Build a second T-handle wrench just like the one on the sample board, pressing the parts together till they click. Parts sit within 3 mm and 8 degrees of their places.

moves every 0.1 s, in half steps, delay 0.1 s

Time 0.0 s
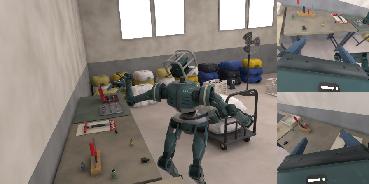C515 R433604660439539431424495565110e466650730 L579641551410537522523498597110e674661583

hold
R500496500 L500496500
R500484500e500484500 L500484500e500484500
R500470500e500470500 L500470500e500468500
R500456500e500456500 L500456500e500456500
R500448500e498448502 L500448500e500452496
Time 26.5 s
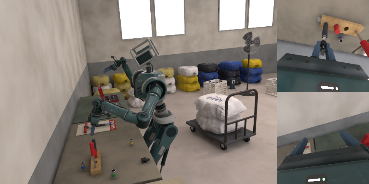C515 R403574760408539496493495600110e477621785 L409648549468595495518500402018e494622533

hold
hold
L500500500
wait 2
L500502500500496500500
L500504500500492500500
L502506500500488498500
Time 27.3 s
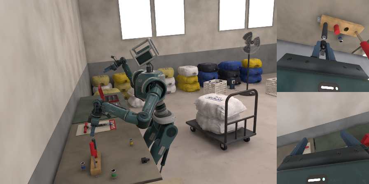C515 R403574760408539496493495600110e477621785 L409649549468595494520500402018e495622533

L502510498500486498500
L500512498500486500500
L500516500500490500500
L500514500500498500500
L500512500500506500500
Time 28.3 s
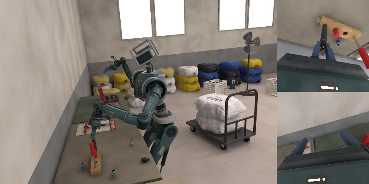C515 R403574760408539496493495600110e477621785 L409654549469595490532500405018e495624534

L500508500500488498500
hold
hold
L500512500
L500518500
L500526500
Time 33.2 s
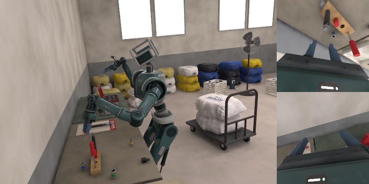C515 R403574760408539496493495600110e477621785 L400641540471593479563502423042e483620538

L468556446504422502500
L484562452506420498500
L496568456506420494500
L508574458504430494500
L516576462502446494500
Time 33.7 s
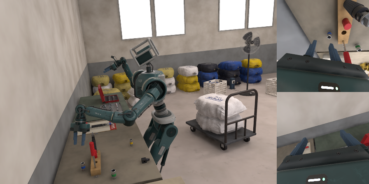C515 R403574760408539496493495600110e477621785 L393656527491595469598504481042e471622547

L518572464500466496500
L514562470500484498500
L508542480
L504524492
L500508498500500500500
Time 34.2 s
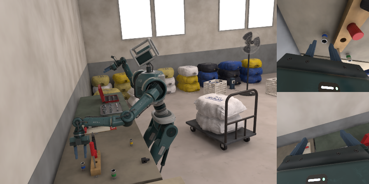C515 R403574760408539496493495600110e477621785 L397672519503595469600500509042e469625551

hold
hold
hold
L500506500
L502516496
L504528494500498498500
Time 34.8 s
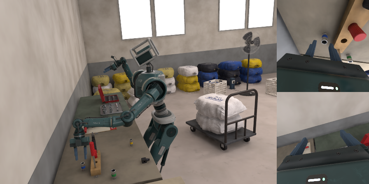C515 R403574760408539496493495600110e477621785 L397673518503595469600500509042e469625551

L506536492
L506540490500498498500
L504538488
L502532490
L502526492
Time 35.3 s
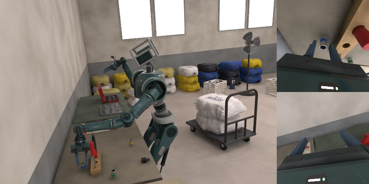C515 R403574760408539496493495600110e477621785 L398682516505595469599499511042e468627553

L500518494500500500500
L500510496
hold
hold
L500500500500500500460
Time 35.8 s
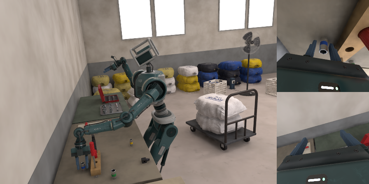C515 R403574760408539496493495600110e477621785 L398687515505595469599498511042e467627554

L500502500500500500460
L500500500500500500461
hold
hold
hold
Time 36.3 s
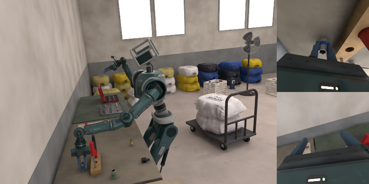C515 R403574760408539496493495600110e477621785 L398687515505595469599498511023e467627554

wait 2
L500500500
L500498500
L500488500
L498474504
L486454514
L470438530
L454430552e458460520
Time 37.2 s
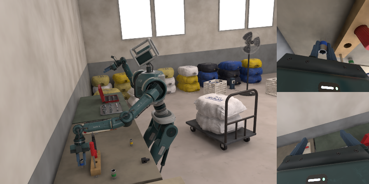C515 R403574760408539496493495600110e477621785 L397680516505595469599499511023e467626554

L444430568
L443430580
L447432586
L455430590
L463428592
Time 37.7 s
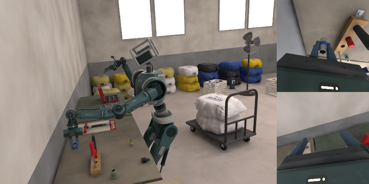C515 R403574760408539496493495600110e477621785 L383662536505595469599498511023e455616563

L471428586492506506500
L477430576482512512500
L482442556470518522500
L486448542458526530500
L492454530448532536500e536538458
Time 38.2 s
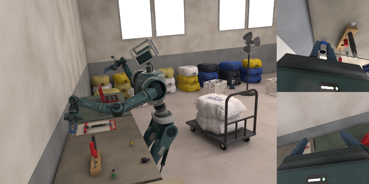C515 R403574760408539496493495600110e477621785 L376644555490588454599512500023e452615569

L494454524442534538500e540530454
L498454520438536538500e542524454
L500454518438536538500e542518454
L504454514436536536500e544510452
L510452510434534534500e548504450
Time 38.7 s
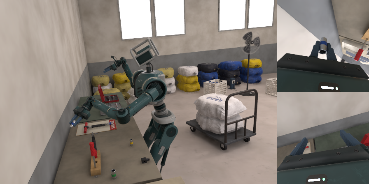C515 R403574760408539496493495600110e477621785 L375632561446543428584533456023e462622557

L520450506432534534500e552498448
L530452500434532530500e560494444
L546456486440526518500e568482438
L558462472452518504500e574470437
L566474460478508482500e574464443
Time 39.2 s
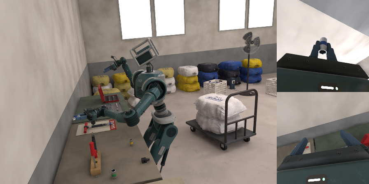C515 R403574760408539496493495600110e477621785 L383620560422488439560514421023e477621542

L568490452506496464500e564456454
L562506454528486452500
L554516460542482444500
L546526470552482442500
L540528478556482444500
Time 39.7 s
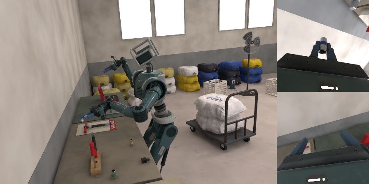C515 R403574760408539496493495600110e477621785 L399620549428527436567502426023e491611531

L536530486558480444500
L534532494560482446500e478480506
L530536502560484448500e476486508
L526536508558484454500e476496510
L518538510546488464500e478500510
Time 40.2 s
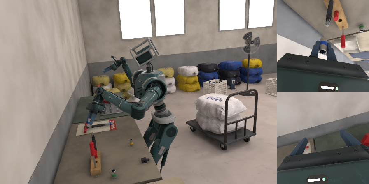C515 R403574760408539496493495600110e477621785 L408629546466584458579502439023e488606532

L510538508530492476500e488504506
L506530504516496486500e494510504
L502522502e500510502
hold
L500504502
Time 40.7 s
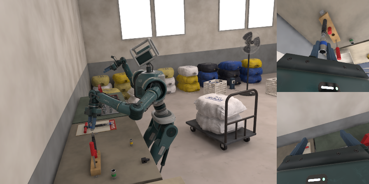C515 R403574760408539496493495600110e477621785 L410637548482595474583500444023e485607533

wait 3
L500500500
L498502500
L498506502
L498508502
L498512502
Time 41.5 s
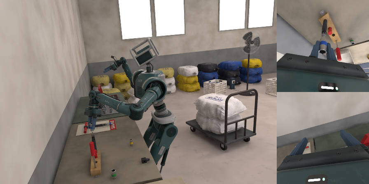C515 R403574760408539496493495600110e477621785 L410638548482595474583500444023e485608533

L498514502500502500500
L500514502500508500500
L500512502500516500500
L500508500500528500500
L498508502500540500500
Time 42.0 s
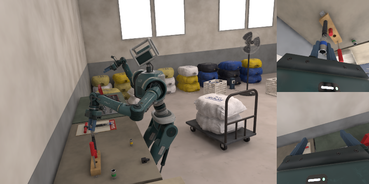C515 R403574760408539496493495600110e477621785 L409640548480595475579500439023e486609533

L498508502500546500500
L500510502500548498500
L500510500500550498500
L500510502500550498500
L498510502500550498500
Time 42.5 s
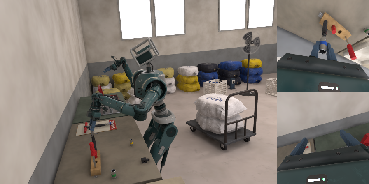C515 R403574760408539496493495600110e477621785 L409640549472595484549500413023e492608530

L498510504502550498500
L500512502502550498500
L502512502500550498500
L500512502500550498500
L500512502500550498500e508494496
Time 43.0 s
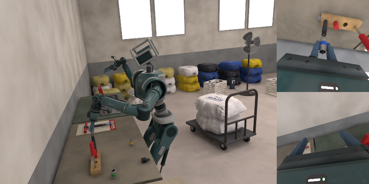C515 R403574760408539496493495600110e477621785 L409640549468595497507500400023e496608529

L500512502500550498500
L502514502500550498500
L500514502500550498500
L502514502500550498500
L502514502500546498500
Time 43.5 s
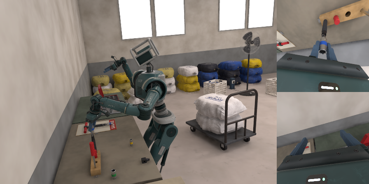C515 R403574760408539496493495600110e477621785 L409640550469594511463499407023e497607528

L500514502500542498500
L500514502500530496500
L500514502500520496500
hold
hold
